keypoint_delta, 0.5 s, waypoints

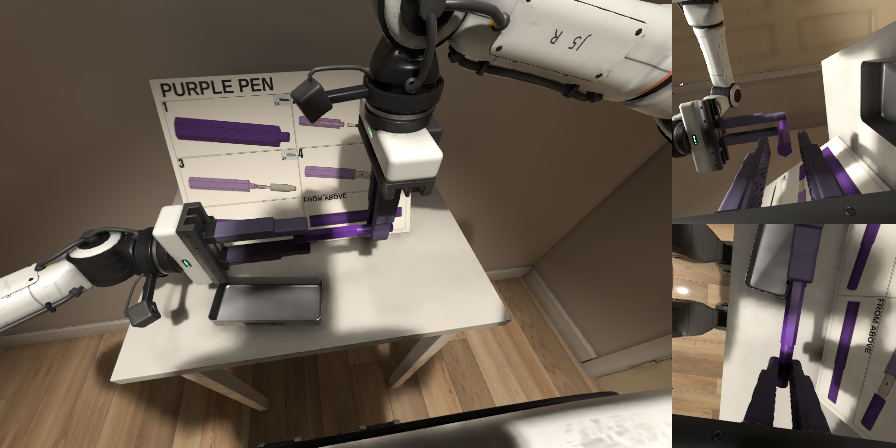R 61 296 244, 1 100 0, -14 0 99, 15. L -51 301 229, 99 0 14, 0 100 0, 36. Base. Head -8 50. Camera 432, 0 77 64, 100 0 0

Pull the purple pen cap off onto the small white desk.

R458500494499500505500500494 L500499500500500500500500500
